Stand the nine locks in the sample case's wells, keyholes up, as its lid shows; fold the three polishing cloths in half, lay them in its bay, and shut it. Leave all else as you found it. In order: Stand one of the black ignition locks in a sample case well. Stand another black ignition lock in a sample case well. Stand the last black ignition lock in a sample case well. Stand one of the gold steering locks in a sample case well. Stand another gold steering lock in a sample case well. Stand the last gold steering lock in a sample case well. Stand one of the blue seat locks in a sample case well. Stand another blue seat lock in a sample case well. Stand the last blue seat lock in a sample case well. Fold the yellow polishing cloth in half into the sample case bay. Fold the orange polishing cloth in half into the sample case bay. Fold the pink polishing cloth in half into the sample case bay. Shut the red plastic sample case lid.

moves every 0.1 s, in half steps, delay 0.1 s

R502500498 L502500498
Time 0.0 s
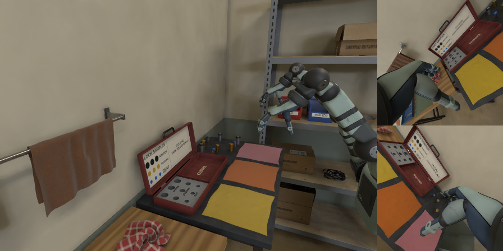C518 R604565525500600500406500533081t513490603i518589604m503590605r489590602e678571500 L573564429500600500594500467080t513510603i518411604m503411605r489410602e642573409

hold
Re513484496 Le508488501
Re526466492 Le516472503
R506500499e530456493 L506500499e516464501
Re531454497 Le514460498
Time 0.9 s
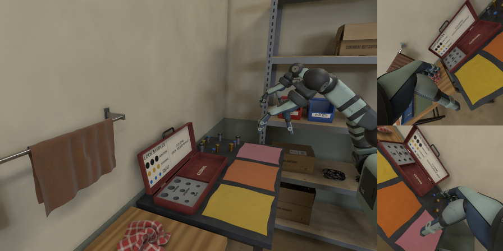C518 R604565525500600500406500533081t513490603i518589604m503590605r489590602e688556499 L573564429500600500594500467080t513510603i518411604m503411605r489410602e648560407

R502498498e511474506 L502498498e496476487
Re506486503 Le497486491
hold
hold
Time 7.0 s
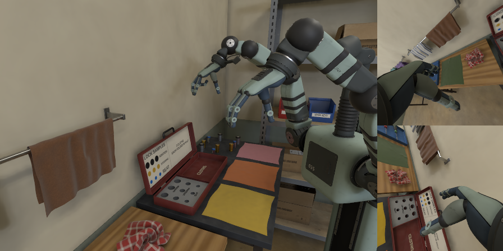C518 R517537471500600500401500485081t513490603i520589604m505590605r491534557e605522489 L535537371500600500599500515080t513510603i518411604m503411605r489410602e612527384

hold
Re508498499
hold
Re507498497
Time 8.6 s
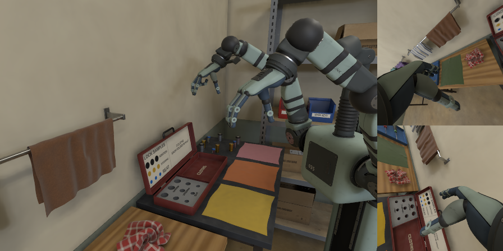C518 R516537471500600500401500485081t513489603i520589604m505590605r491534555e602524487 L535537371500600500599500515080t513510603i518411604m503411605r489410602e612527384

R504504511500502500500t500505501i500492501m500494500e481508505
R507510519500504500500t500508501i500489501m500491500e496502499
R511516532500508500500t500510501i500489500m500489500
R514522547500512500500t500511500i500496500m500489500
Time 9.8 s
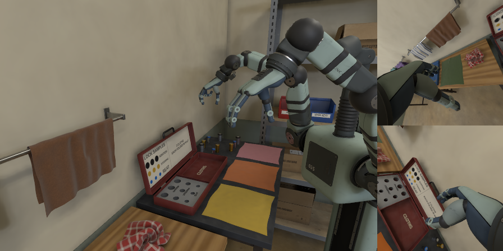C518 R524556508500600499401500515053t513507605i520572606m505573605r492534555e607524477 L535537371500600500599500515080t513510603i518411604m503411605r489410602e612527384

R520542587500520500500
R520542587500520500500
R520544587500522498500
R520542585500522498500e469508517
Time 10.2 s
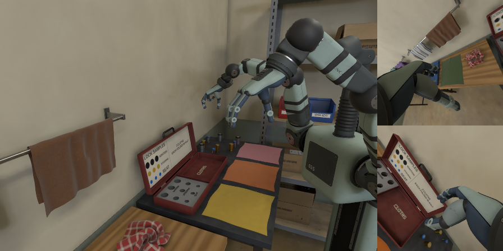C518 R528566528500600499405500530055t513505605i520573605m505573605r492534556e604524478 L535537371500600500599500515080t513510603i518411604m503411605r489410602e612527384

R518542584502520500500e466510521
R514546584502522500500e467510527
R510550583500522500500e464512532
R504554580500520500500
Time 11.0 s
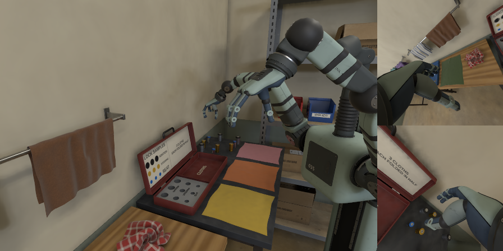C518 R530590563500600500417500556055t513505605i520573605m505573605r492534556e589530493 L535537372500600500599500515080t513510603i518411604m503411605r489410602e612526384

R475568561500510500500
R476570559502512500500
R474574554502514500500
R477574549500512500500
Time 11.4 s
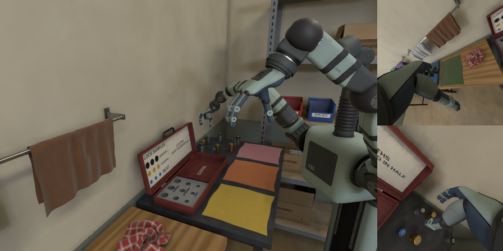C518 R524606577500600500422500563055t513505605i520573605m505573605r492534556e581538505 L535537372500600500599500515080t513510603i518411604m503411605r489410602e612526384

R483570538500508502500
R489566529502504502500
R493560519
R496552511
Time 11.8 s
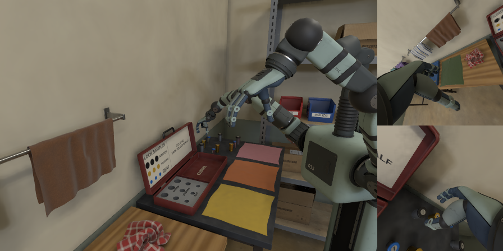C518 R520622586500600500425500567055t513505605i520573605m505573605r492534556e574548514 L535537372500600500599500515080t513510603i518411604m503411605r489410602e612526384

R499542506
R500532502
R500524500
R502514498
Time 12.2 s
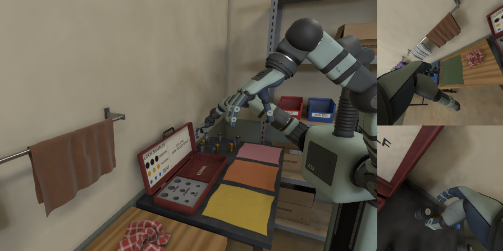C518 R519631587500600500425500566055t513505605i520573605m505573605r492534556e571553517 L535537372500600500599500515080t513510603i518411604m503411605r489410602e612526384

R502504498
hold
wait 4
R505496497
R505494497
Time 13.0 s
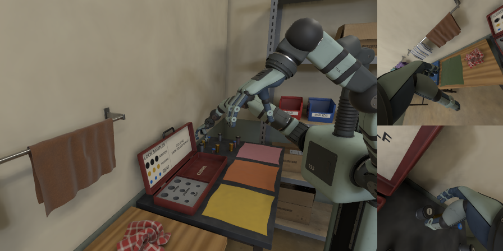C518 R519633587500600500425500566055t513505605i520573605m505573605r492534556e571554518 L535537372500600500599500515080t513510603i518411604m503411605r489410602e612526384

hold
hold
R502498498
R502502498
R504506501
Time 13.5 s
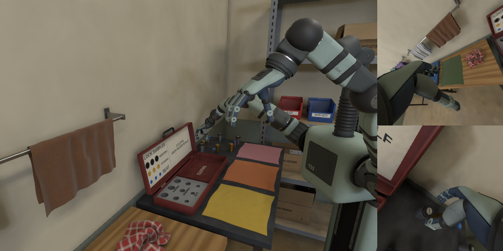C518 R519632587500600500425500566055t513505605i520573605m505573605r492534556e571554517 L535537372500600500599500515080t513510603i518411604m503411605r489410602e612526384

R504510501
R504516501
R504522501
R504526501
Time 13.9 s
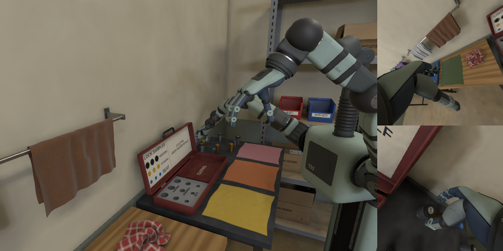C518 R520635588500600500425500566055t513505605i520573605m505573605r492534556e570555518 L535537372500600500599500515080t513510603i518411604m503411605r489410602e612526384

R502524500
R502520500
R502512498
R502506498500500500500
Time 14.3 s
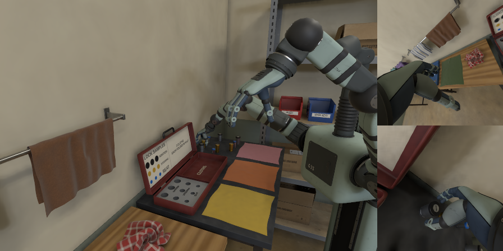C518 R520641588500600500425500566055t513505605i520573605m505573605r492534556e569558519 L535537372500600500599500515080t513510603i518411604m503411605r489410602e612526384

hold
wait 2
Rt500503500i500497500m500496500
Rt500504500i500496500m500495500
Rt500504500m500495500
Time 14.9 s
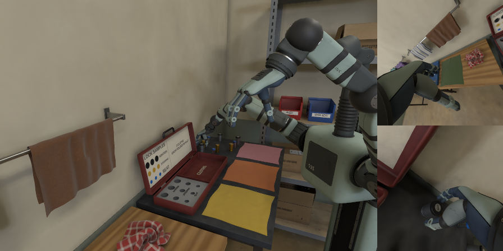C518 R520642588500600500425500566055t513505605i520573605m505573605r492534556e569559520 L535537372500600500599500515080t513510603i518411604m503411605r489410602e612526384

Rt500504500i500496500m500495500
Rt500504500i500495500m500495500
Rt500504500i500495500m500495500
Rt500504500i500495500m500495500
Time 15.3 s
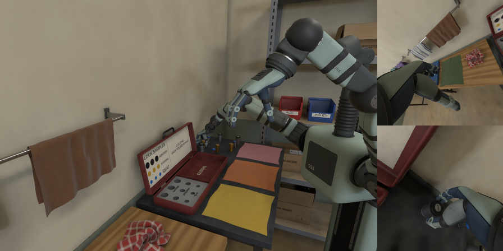C518 R520642588500600500425500566044t513510605i520568606m505566605r492534556e569559520 L535537372500600500599500515080t513510603i518411604m503411605r489410602e612526384

Rt500504500i500495500m500495500
Rt500504500i500495500m500495500
Rt500504500i500494500m500495500
Rt500505500i500494500m500495500
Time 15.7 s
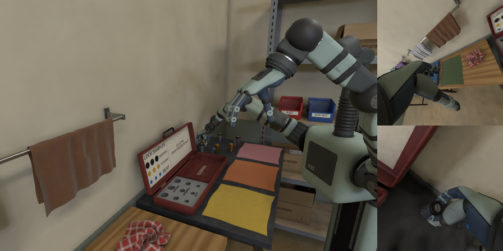C518 R520642588500600500425500566034t513515605i520561606m505560605r492534556e569559520 L535537372500600500599500515080t513510603i518411604m503411605r489410602e612526384

Rt499500500i500494500m500499500
Rt500505499i500498499m500498499
Rt500511498i500497499m500496498r500500498
Rt501517496i499495498m500494497
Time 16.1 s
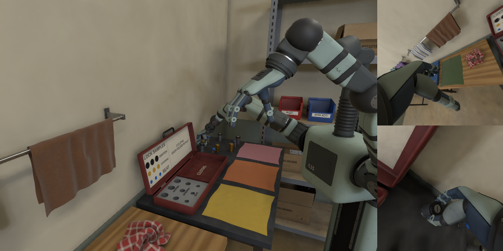C518 R520642588500600500425500566030t513515605i520557606m505558606r492534556e569559520 L535537372500600500599500515080t513510603i518411604m503411605r489410602e612526384

Rm500494498r500500497
Rt502515497i499492498m500492498
Rr500500498
Ri499491498r500500498
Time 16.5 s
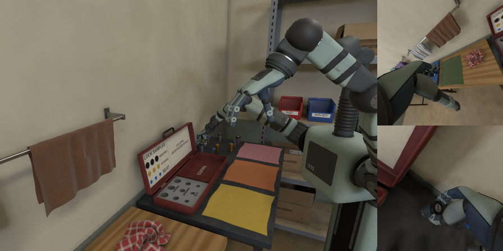C518 R520642588500600500425500566027t513518604i520558605m505558605r492534553e569559520 L535537372500600500599500515080t513510603i518411604m503411605r489410602e612526384

hold
Ri499492498r500500498
R502492498
R502484498r500500498
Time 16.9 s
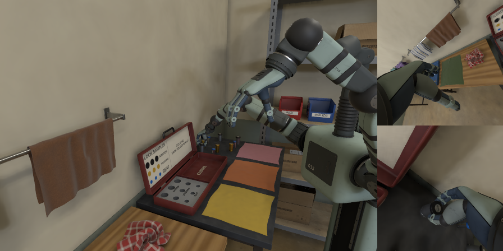C518 R520642588500600500425500566027t513517604i520557605m506557605r492534550e568559520 L535537372500600500599500515080t513510603i518411604m503411605r489410602e612526384

R503472496
R503458496
R505440497r500501498
R507426495
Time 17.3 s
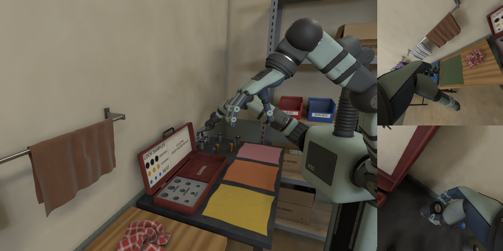C518 R520635588500600500425500566027t513517604i520557605m506557605r492534549e570556519 L534537372500600500599500515080t513510603i518411604m503411605r489410602e612526384

R518430477500496500500
R539448450500492500500
R551466430500488500500r500501500e515458436
R551476415500486500500
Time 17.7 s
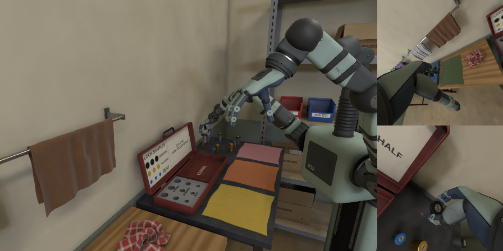C518 R526622580500600500423500563027t513517604i520557605m506557605r492535547e575546512 L535537372500600500599500515080t513510603i518411604m503411605r489410602e612526384

R536484411500486500500
R516490405500484500500
R494496404498482498500
R474498406498482498500
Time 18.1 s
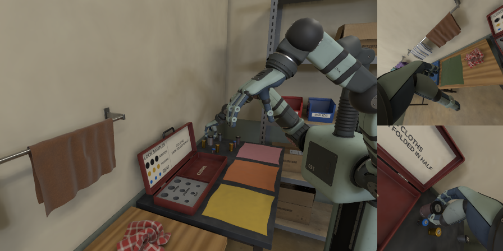C518 R531620561500600500416500554027t513517604i520557605m506557605r492536547e578539496 L535537372500600500599500515080t513510603i518411604m503411605r489410602e612527384

R463498406500482500500
R461500408500482500500
R461498410500482500500e497512445
R460498412498484500500e497514447
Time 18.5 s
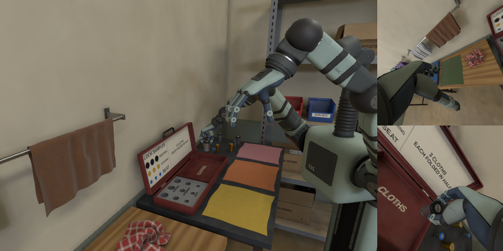C518 R522620540500600500409500541027t513517604i520557605m506557605r492536547e579539483 L534537372500600500599500515080t513510603i518411604m503411605r489410602e612527384

R459500410498484500500e502512454
R459500410500482502500e513498470
R461498410500482502500e522486488
R462498412500484500500e520484499
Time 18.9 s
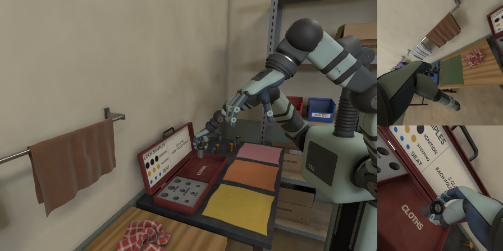C518 R513620520500600500404500529027t513517604i520557605m506557605r492536547e581540473 L534537371500600500599500515080t513510603i518411604m503411605r489410602e612526384

R460498412500484500500e513486506
R459498410500484500500e507490509
R459498410500484502500e499498506
R459498410500482502500e492508499
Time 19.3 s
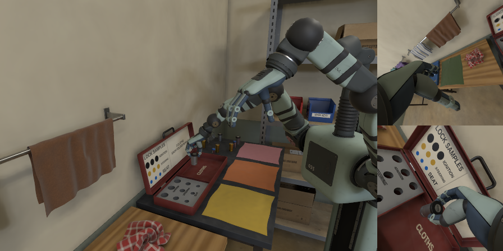C518 R503620500500600500401500517027t513517604i520557605m506557605r492536547e584537474 L535537372500600500599500515080t513510603i518411604m503411605r489410602e612526384

R460498412500482500500e485516491
R460500412500482500500e480518497
R458500414500482502500e476522498
R453500417500482502500
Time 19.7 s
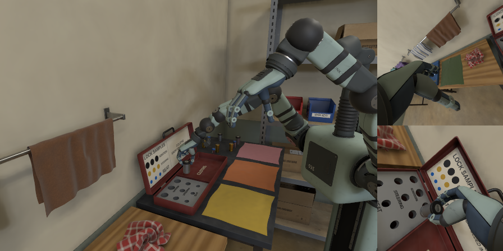C518 R493620480500600500400500503027t513517604i520557605m506557605r492536547e582539473 L535537371500600500599500515080t513510603i518411604m503411605r489410602e612527384

R448502424500484500500
R446506438500490500500
R444508450498492502500
R446510462498492502500
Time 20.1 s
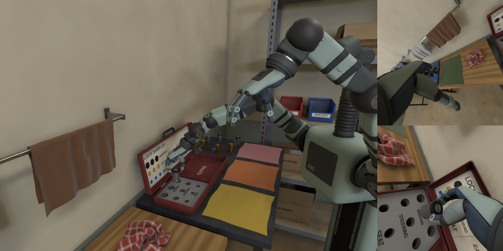C518 R481622464500600500400500493027t513517604i520557605m506557605r492536547e575547471 L535537371500600500599500515080t513510603i518411604m503411605r489410602e612527384

R458516474500494500500
R472526483
R484530489500498502500
R494528497
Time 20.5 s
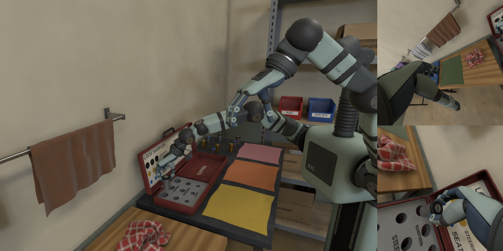C518 R472627459501600500401501489027t513517604i520557605m506557605r492536547e567558472 L534537371500600500599500515080t513510603i518411604m503411605r489410602e612526384

R500524500
R502516500
R504508501
hold
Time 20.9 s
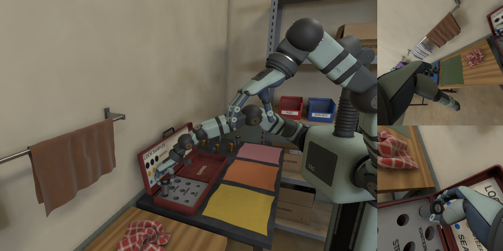C518 R471632459500600500401500489027t513517604i520557605m506557605r492536547e565562472 L535537371500600500599500515080t513510603i518411604m503411605r489410602e612526384

hold
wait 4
R504498503
hold
hold
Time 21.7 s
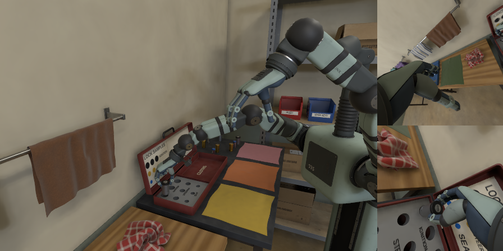C518 R472632459500600500401500489027t513517604i520557605m506557605r492536547e565562472 L535537371500600500599500515080t513510603i518411604m503411605r489410602e612527384

hold
R502500502
R500502502500500498500
R496504501502500498500
R494506499502500498500
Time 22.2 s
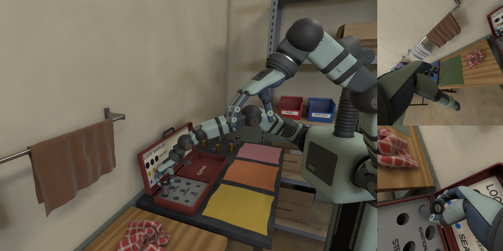C518 R471633459501600500401501489027t513517604i520557605m506557605r492536547e564563472 L535537371500600500599500515080t513510603i518411604m503411605r489410602e612527384

R498506500502500498500
R500502502502500498500
R502500500
hold
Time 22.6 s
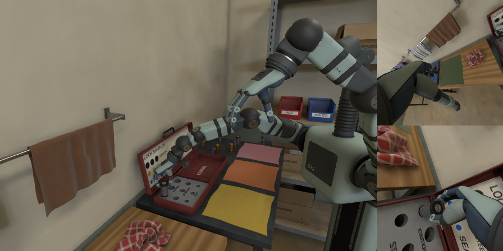C518 R470634459502600502401502489027t513517604i520557605m506557605r492536547e563566473 L535537371500600500599500515080t513510603i518411604m503411605r489410602e612527384

hold
R502498498
R502500498
hold
R502502500
